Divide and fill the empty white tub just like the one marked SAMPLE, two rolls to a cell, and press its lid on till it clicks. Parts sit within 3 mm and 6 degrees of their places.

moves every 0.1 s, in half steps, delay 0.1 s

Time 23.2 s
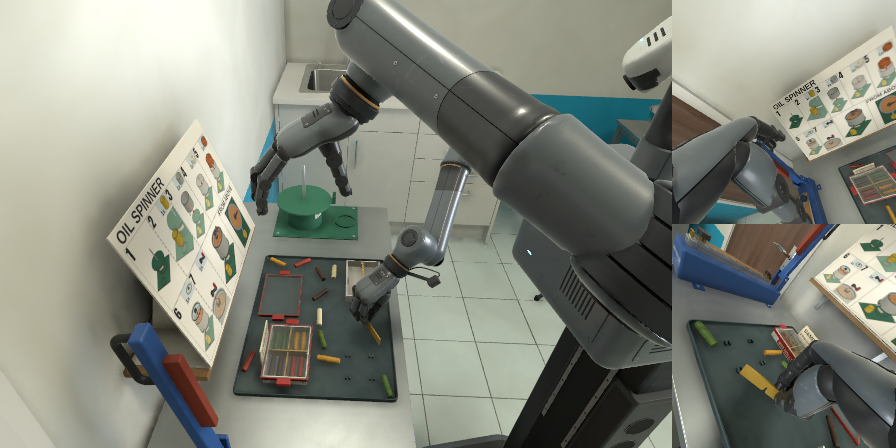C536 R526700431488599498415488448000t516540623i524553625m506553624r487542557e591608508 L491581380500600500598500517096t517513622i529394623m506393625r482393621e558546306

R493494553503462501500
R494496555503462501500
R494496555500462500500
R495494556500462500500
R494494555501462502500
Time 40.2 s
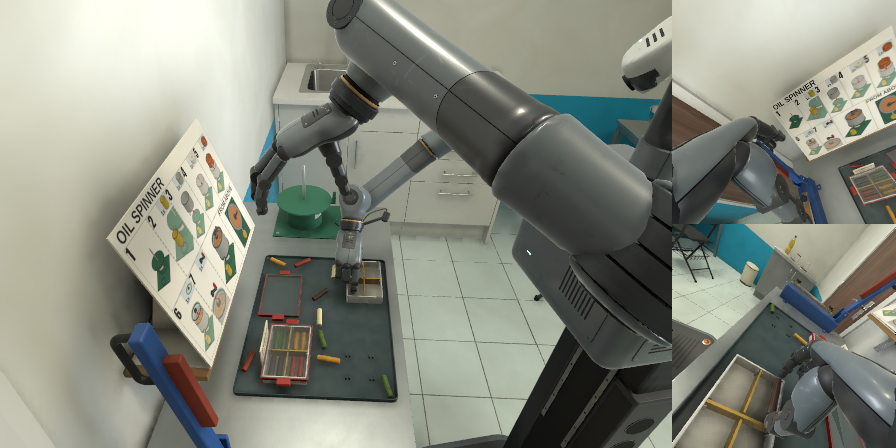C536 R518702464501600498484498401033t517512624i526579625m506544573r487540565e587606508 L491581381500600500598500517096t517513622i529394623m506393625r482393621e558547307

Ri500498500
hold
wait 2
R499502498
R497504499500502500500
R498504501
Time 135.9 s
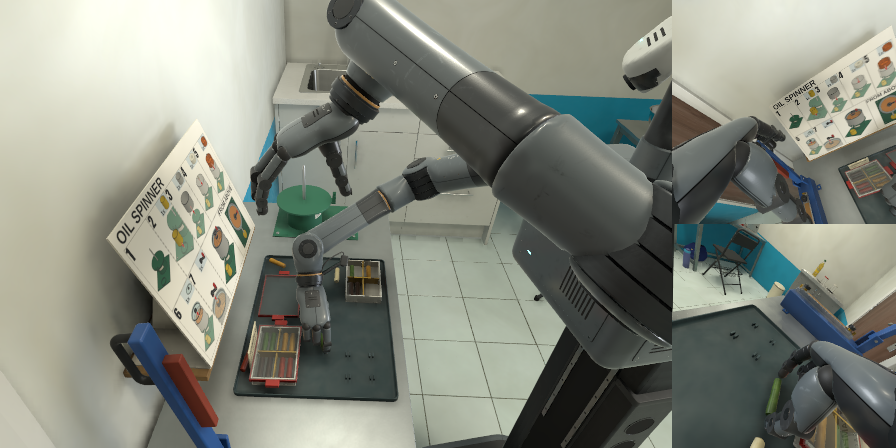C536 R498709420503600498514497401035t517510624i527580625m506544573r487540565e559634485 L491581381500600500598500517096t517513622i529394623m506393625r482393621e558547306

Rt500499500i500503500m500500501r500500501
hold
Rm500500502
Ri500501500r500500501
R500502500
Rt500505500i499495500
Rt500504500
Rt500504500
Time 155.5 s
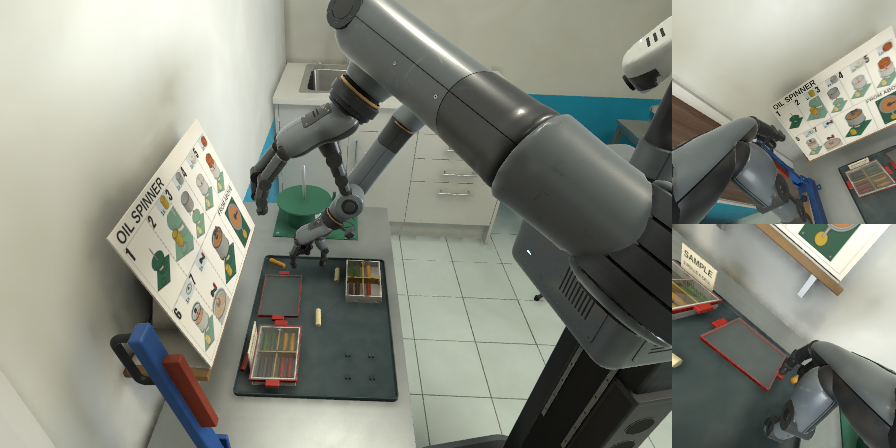C536 R485701482497600499400497500041t517507624i527585625m506543575r487540567e561583499 L491581381500600500598500517096t517513622i529394623m506393625r482393621e558546306

R464502525504538498500
R463502524502538499500e456494471
R461502520502536499500e466504477
R463504519502536499500e464502474
R464504516502536499500e463504472
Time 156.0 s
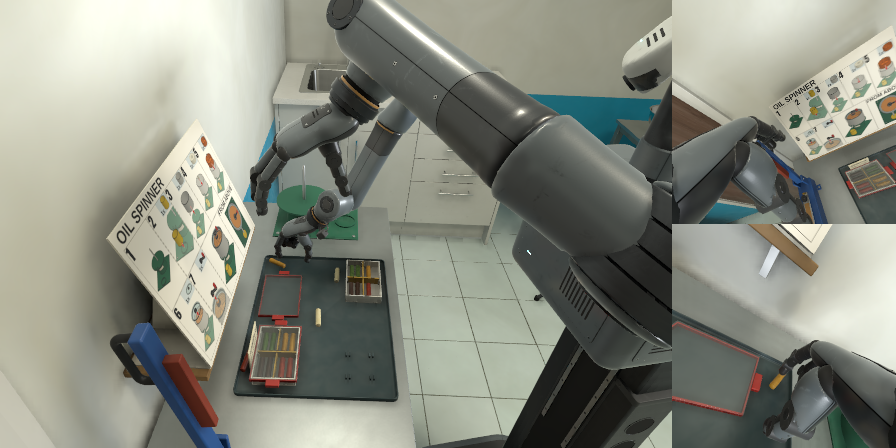C536 R476701488498600500405498530041t517507624i527585625m506543575r487540567e552581494 L491581380500600500598500517096t517513622i529394623m506393625r482393621e558547306

R464502516503538501500e465504471
R464502516503538501500e464508469
R466506513502532499500e471514474
R475516508500524500500e476522479
R487520505500516500500e484522486
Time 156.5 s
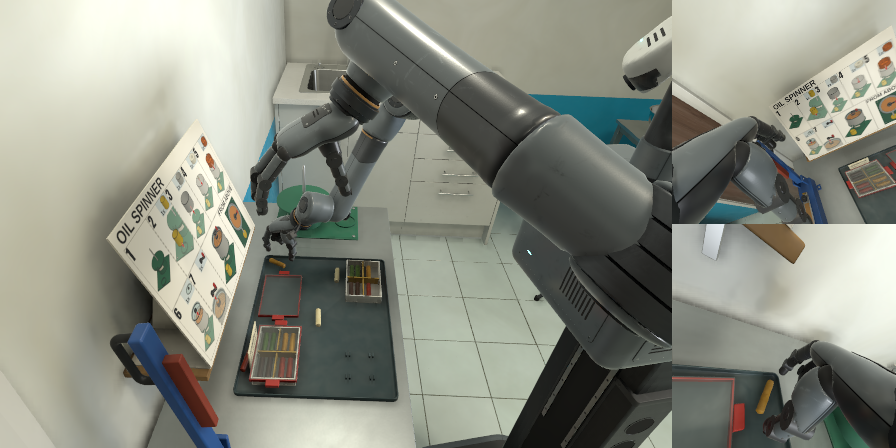C536 R465702492498600502420497560041t517507624i527585625m506543575r487540567e542584485 L491581380500600500598500517096t517513622i529394623m506393625r482393621e558547306

R495514503e494520496
R497506499500502500500e501510502
Re500502500
hold
R502500499
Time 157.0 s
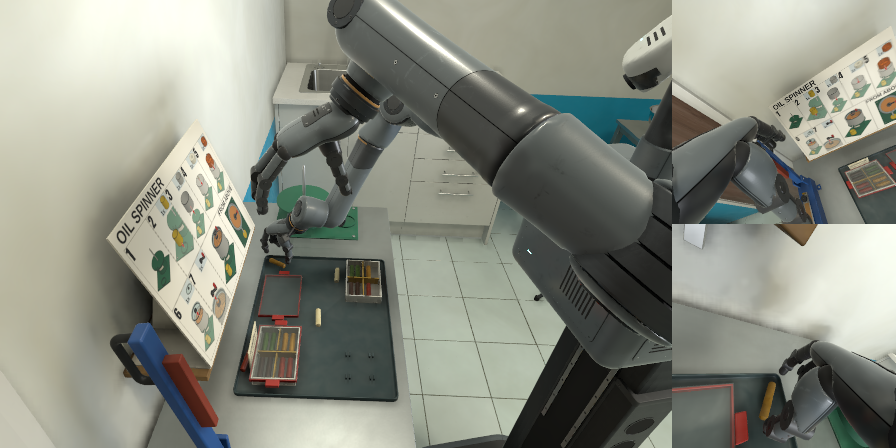C536 R465704493498600502422497563041t517507624i527585625m506543575r487540567e541586484 L491581381500600500598500517096t517513622i529394623m506393625r482393621e558546306

hold
hold
R503506496
R504512494e505514506
R502514495500498500500e505516506
R501510497e505512506
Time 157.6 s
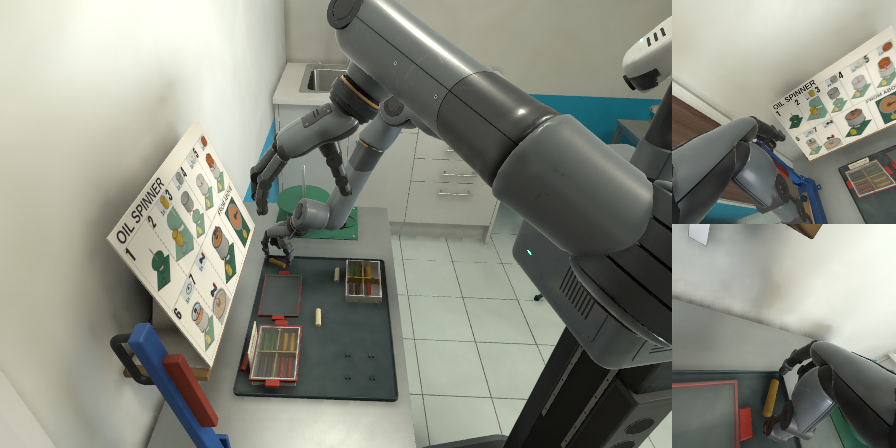C536 R465706492498600502422497563041t517507624i527585625m506543575r487540567e541589485 L491581380500600500598500517096t517513622i529394623m506393625r482393621e558547306

R499506498e505510506
R502504499e505508506
R504504498e505508506
R507504496e506506508
R509504495e507508510
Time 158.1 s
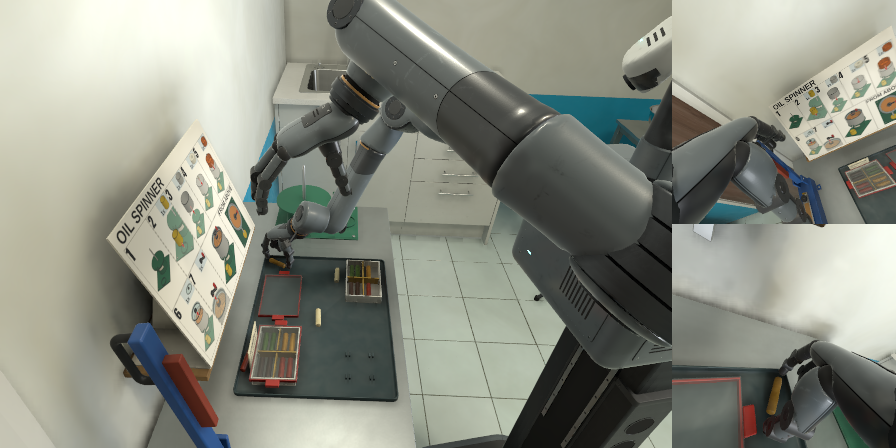C536 R465708491498600502422497562041t517507624i527585625m506543575r487540567e542591486 L491581381500600500598500517096t517513622i529394623m506393625r482393621e558547306

R508500494e507504510
R509500495e507504510
R507500496e508504507
Re505506506
hold
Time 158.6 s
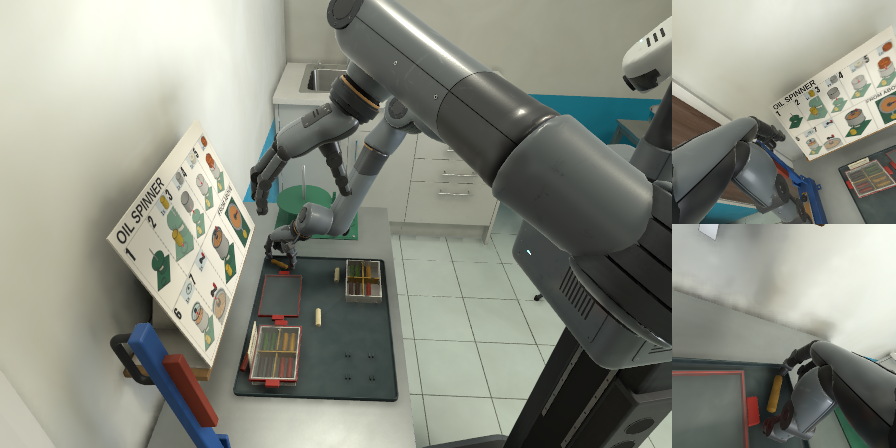C536 R467708490498600502422497562041t517507624i527585625m506543575r487540567e545592489 L491581381500600500598500517096t517513622i529394623m506393625r482393621e558547306

hold
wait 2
R496500500
R492500502
R493502504499500498500e504508503 Le500500500
Re505510504
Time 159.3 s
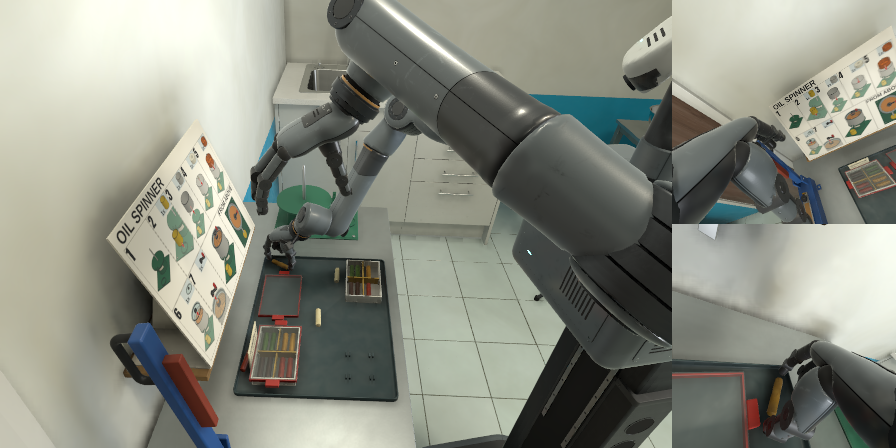C536 R466708491498600502422498562041t517507624i527585625m506543575r487540567e545593489 L491581381500600500598500517096t517513622i529394623m506393625r482393621e558547306

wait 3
Rt500503500i499497500
hold
Rt500503500i500497500
Rt500503500i500496500
Ri499496500
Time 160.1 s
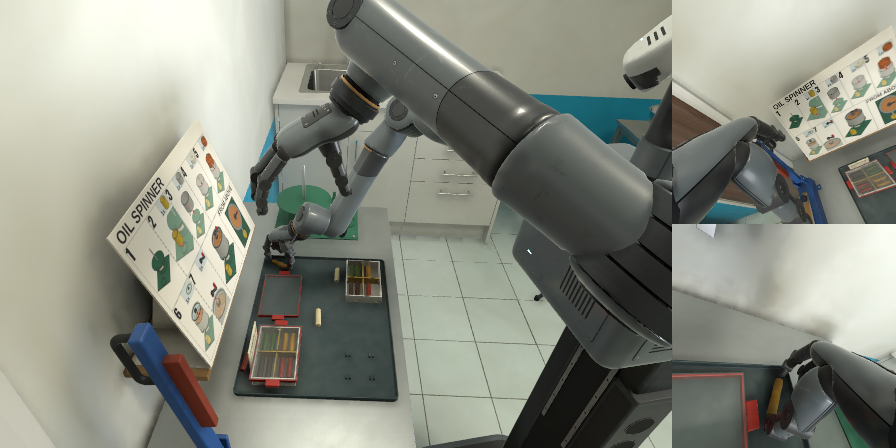C536 R466708491499600502422498562037t517510624i527583625m506543575r487540567e545594489 L491581381500600500598500517096t517513622i529394623m506393625r482393621e558546306

Rt500503500i499496500
Rt500498500i500498500
Rt500499500r500500499
Rt500501500m500500499
Ri500498499
Rr500500499
Rm500500499
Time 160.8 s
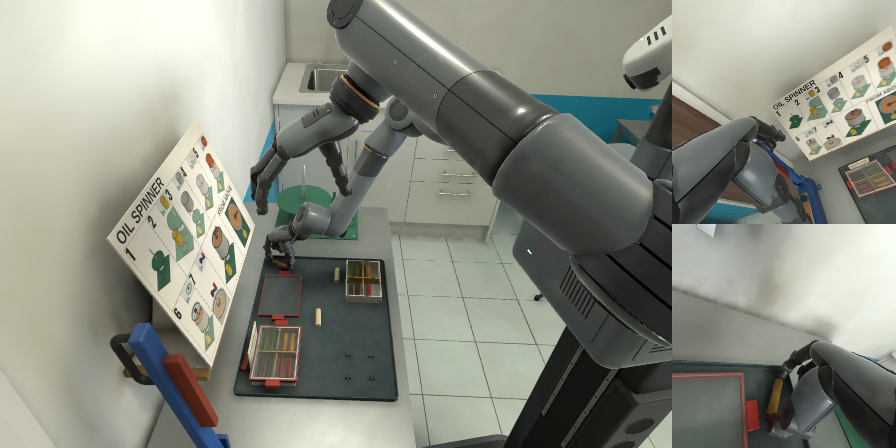C536 R466708491499600502422498562034t516511624i526578625m506544574r487540566e545594489 L491581381500600500598500517096t517513622i529394623m506393625r482393621e558546306

hold
hold
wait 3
R517486498500508500500
R538472494500518500500
R561474491500526500500
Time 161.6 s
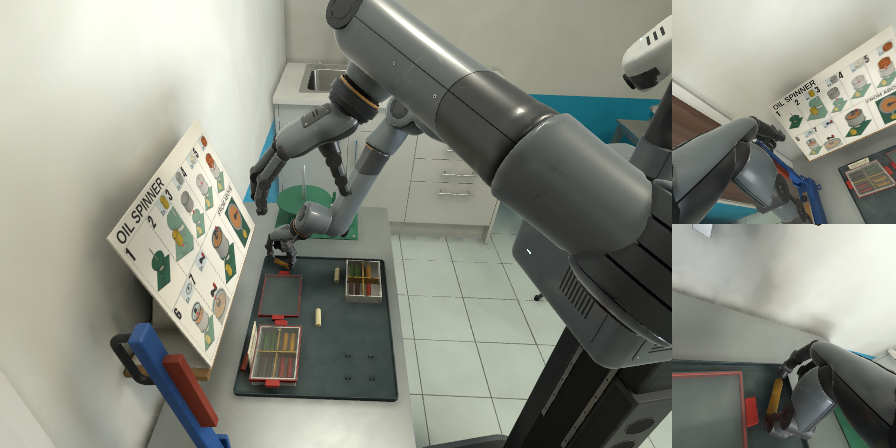C536 R469706491499600502425498566034t516511624i526578625m506544573r487540565e546593490 L491581381500600500598500517096t517513622i529394623m506393625r482393621e558546306

R578482489500532500500
R587488489500538500500
R586488487500538500500
R586490487500538500500
R586490487500538500500
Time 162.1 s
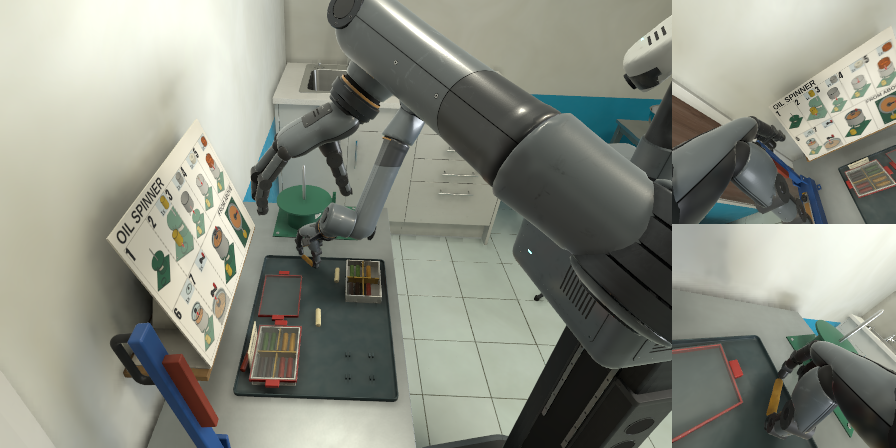C536 R490702488498600502449497586033t516511624i526578625m506544573r487540565e554587496 L491581381500600500598500517096t517513622i529394623m506393625r482393621e558546306

R588488488499538498500
R588488488501536497500
R587488489502538499500
R586490487500538500500
R586490487499538498500
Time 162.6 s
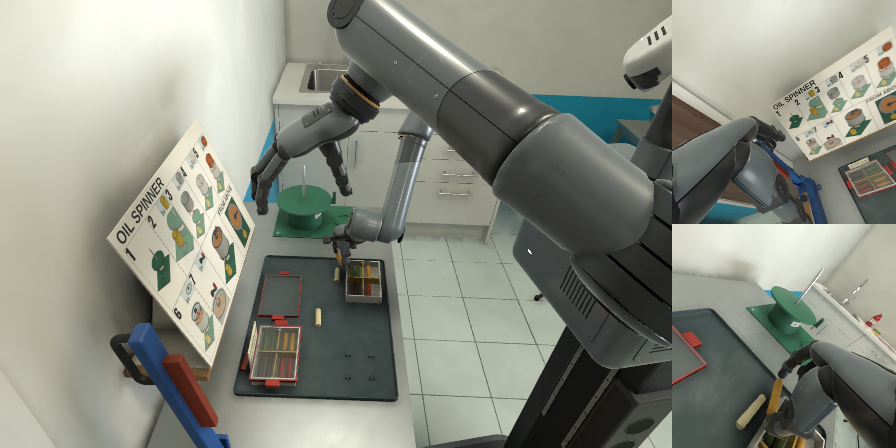C536 R513698484498600503482497598033t516511624i526578625m506544573r487540565e561585500 L491581381500600500598500517096t517513622i529394623m506393625r482393621e558546306

R582490489501536497500
R561494491502526499500
R538500494500516500500e515508508
R526504493499512498500e525524514
R525504496499512498500e533532517
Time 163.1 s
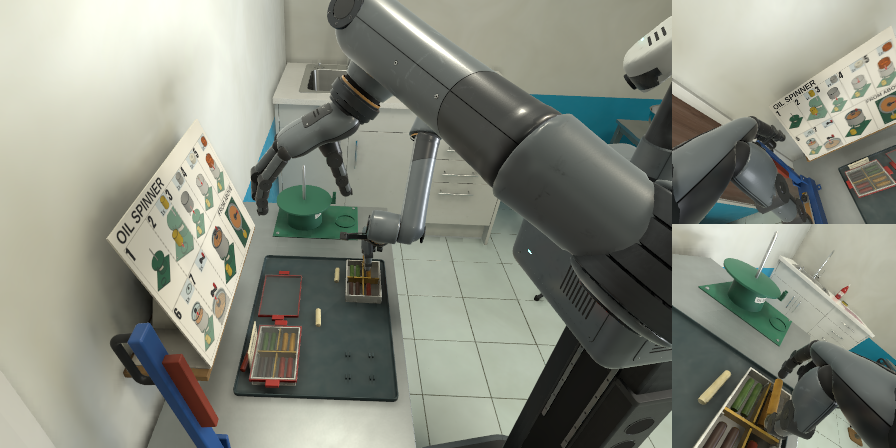C536 R530697481500600503508497600033t516511624i526578625m506544573r487540565e567586503 L491581380500600500598500517096t517513622i529394623m506393625r482393621e558547306

R526502498500510500500e537536515
R526502498500510500500e539538514
R520512499500510500500e531540511
R512524501e519540506 Le500502500
R502522499500502500500e510534502
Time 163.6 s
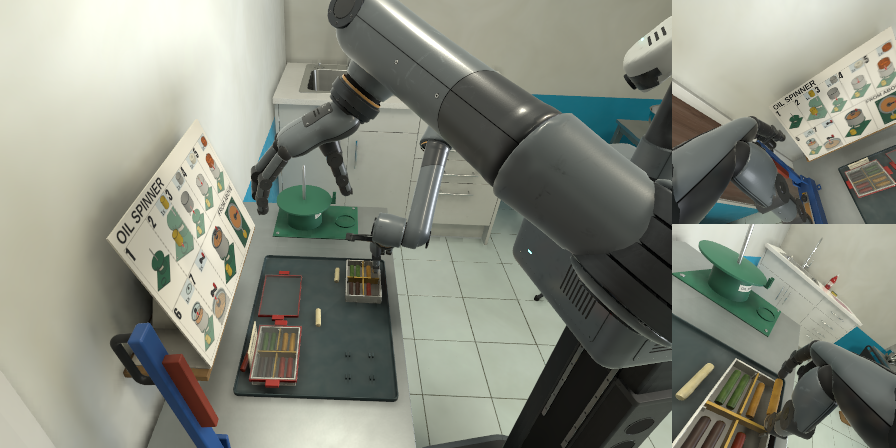C536 R536700481500600503516497599033t516511624i526578625m506544573r487540565e576596506 L492581381500600500598500517096t517513622i529394623m506393625r482393621e558547306

R499512498500502500500
R500506500
hold
R502500499
hold
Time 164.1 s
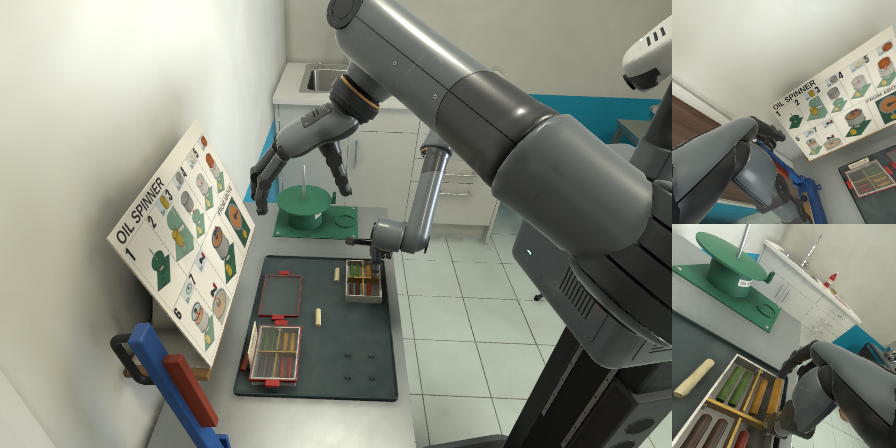C536 R536701481500600504517496598033t516511624i526578625m506544573r487540565e576598506 L491581381500600500598500517096t517513622i529394623m506393625r482393621e558547306

hold
hold
R498502501
R499506503
R499506503
hold
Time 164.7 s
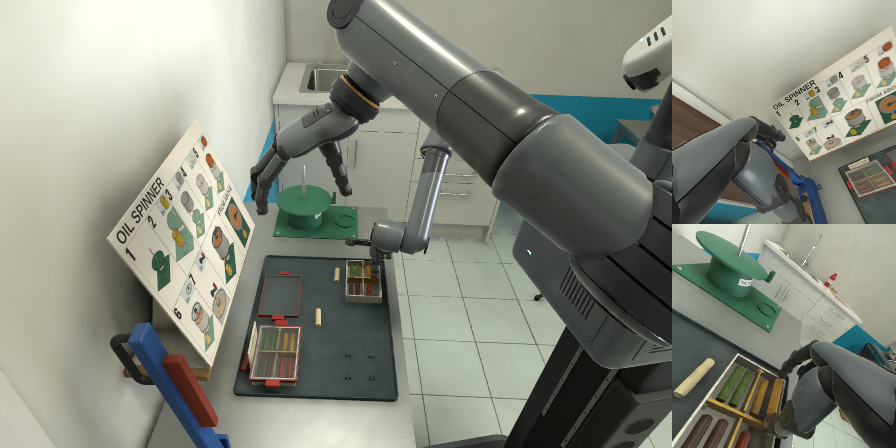C536 R536702482500600503517497598033t516511624i526578625m506544573r487540565e576599506 L491581381500600500598500517096t517513622i529394623m506393625r482393621e558547306

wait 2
Rt500501500
Rt500499500i500501500
Rt500498500i500502500
Rt500497500i500503500
Rt500496500i500505500
Rt500498500i500505500m500500501r500500501
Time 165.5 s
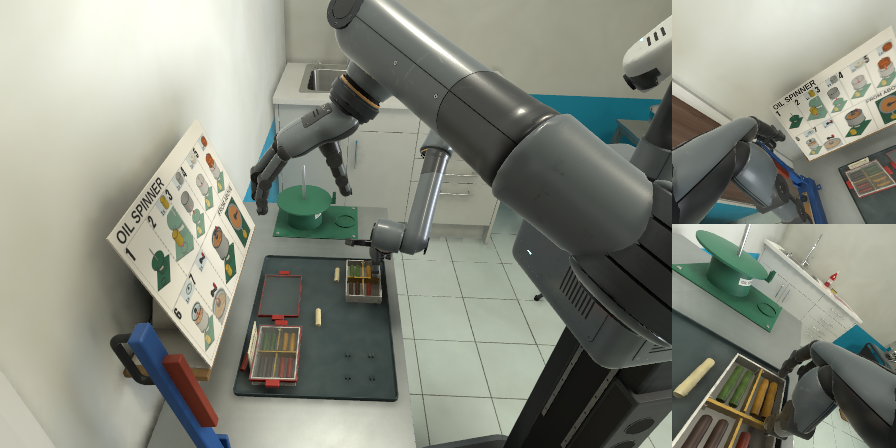C536 R536703482500600503517497598036t516509624i527580625m506544573r487540565e576599506 L491581381500600500598500517096t517513622i529394623m506393625r482393621e558547306

hold
Rm500500502
Rr500500501
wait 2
R490488489500490500500
R478476480498480501500
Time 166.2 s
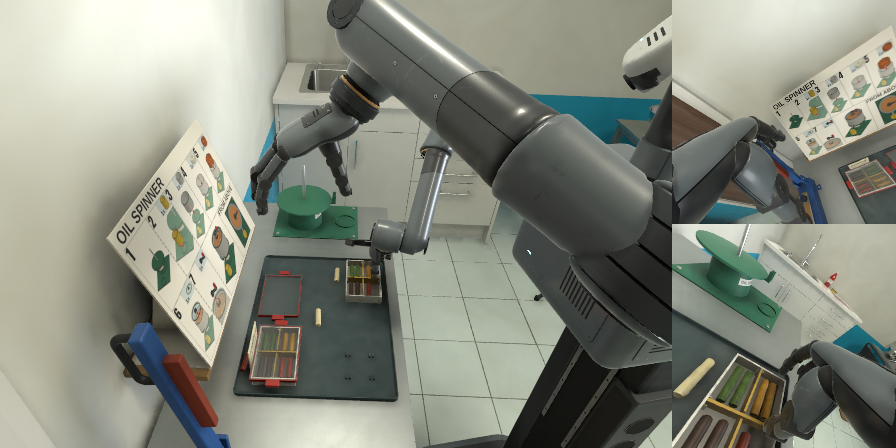C536 R536702482500600504517496598040t516507624i527584625m506543575r487540567e576599506 L491581381500600500598500517096t517513622i529394623m506393625r482393621e558547306

R467478470496470502500
R458486463496464500500
R456492458497462499500
R455492460497462499500
R455494460496462500500
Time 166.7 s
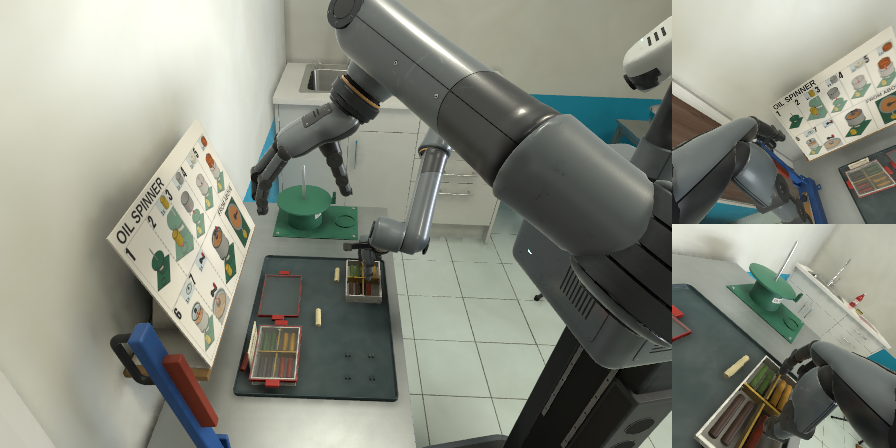C536 R525698472500600501486499599040t516507624i527584625m506543575r487540567e574600505 L491581381500600500598500517096t517513622i529394623m506393625r482393621e558547306

R455492460496462500500
R457492459496462500500
R454492458497462499500
R455494460497462499500
R455494460496462500500
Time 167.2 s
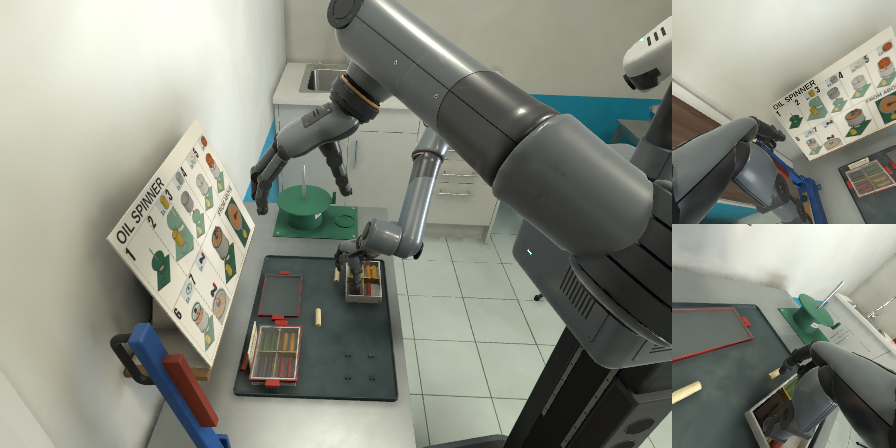C536 R513696461502600498452503587040t516507624i527584625m506543575r487540567e570604504 L491581381500600500598500517096t517513622i529394623m506393625r482393621e558547306

R455492460497462499500
R456490458496462497500e480500492
R457492459496464497500
R455492460497464499500
R455492460497462499500
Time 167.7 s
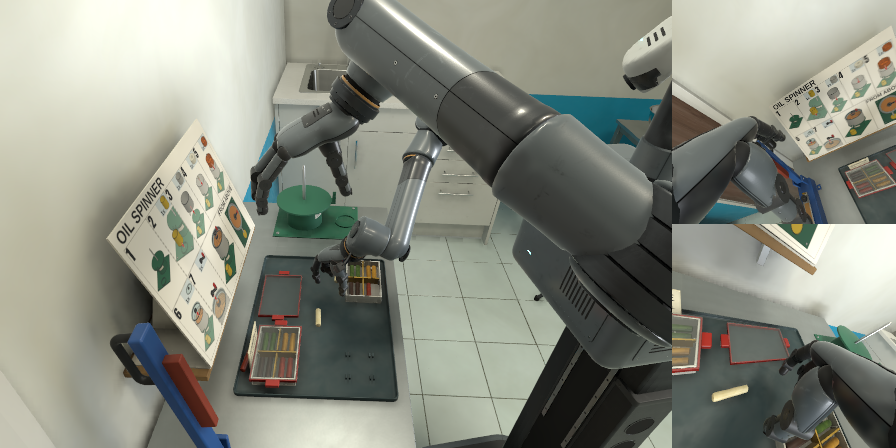C536 R502694451505600496427506568040t516507624i527584625m506543575r487540567e566605502 L491581381500600500598500517096t517513622i529394623m506393625r482393621e558547306

R455492460498462496500
R454492458498462496500
R456492458496462497500
R455492460499462498500
R454492458499462498500
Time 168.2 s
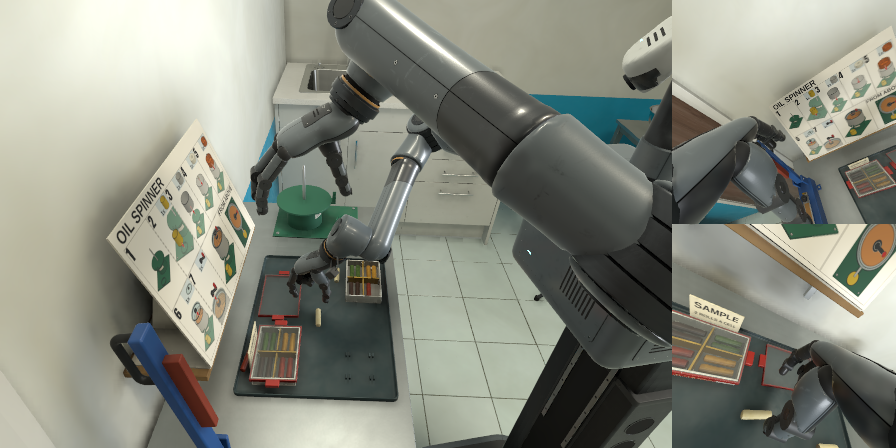C536 R489693440510599497408510537040t516507624i527584625m506543575r487540567e560607498 L491581381500600500598500517096t517513622i529394623m506393625r482393621e558547306

R454492458499462498500e470500482
R457492459499462498500e466498477
R456492458498462496500
R455492460500462496500
R457492459501464497500
